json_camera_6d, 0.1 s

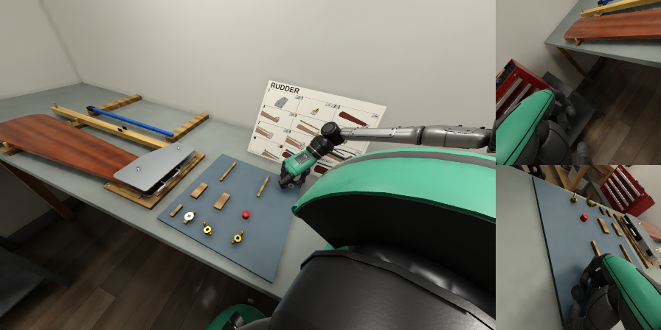R 153 77 594, -11 74 66, -91 18 -36, 20, tips 16 22 106, 17 72 107, 6 43 74, -10 40 67, -21 40 60. L -532 154 186, -9 75 66, 70 52 -49, 28, tips 16 -17 107, 16 -76 108, 6 -43 74, -10 -40 66, -22 -39 60. Base. Head -46 36. Camera 439, 9 -75 -66
{"right": {"position": [0.153, 0.077, 0.594], "rotation": [0.388, 0.644, -0.660, -0.915, 0.183, -0.360], "gripper": 0.020, "thumb": [0.016, 0.022, 0.106], "index": [0.017, 0.072, 0.107], "middle": [0.006, 0.043, 0.074], "ring": [-0.010, 0.040, 0.067], "little": [-0.021, 0.040, 0.060]}, "left": {"position": [-0.532, 0.154, 0.186], "rotation": [0.705, -0.422, 0.570, 0.703, 0.517, -0.488], "gripper": 0.028, "thumb": [0.016, -0.017, 0.107], "index": [0.016, -0.076, 0.108], "middle": [0.006, -0.043, 0.074], "ring": [-0.010, -0.040, 0.066], "little": [-0.022, -0.039, 0.060]}, "base": [0.000, 0.000, 0.000], "head": [-0.797, 0.630]}

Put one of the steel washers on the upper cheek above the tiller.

{"right": {"position": [0.153, 0.079, 0.595], "rotation": [0.388, 0.644, -0.660, -0.915, 0.183, -0.360], "gripper": 0.020, "thumb": [0.016, 0.022, 0.106], "index": [0.017, 0.072, 0.108], "middle": [0.006, 0.043, 0.074], "ring": [-0.010, 0.040, 0.066], "little": [-0.021, 0.040, 0.060]}, "left": {"position": [-0.531, 0.154, 0.187], "rotation": [0.703, -0.422, 0.572, 0.705, 0.516, -0.487], "gripper": 0.028, "thumb": [0.016, -0.017, 0.107], "index": [0.016, -0.076, 0.108], "middle": [0.006, -0.043, 0.074], "ring": [-0.010, -0.040, 0.066], "little": [-0.021, -0.039, 0.060]}, "base": [0.000, 0.000, 0.000], "head": [-0.797, 0.630]}
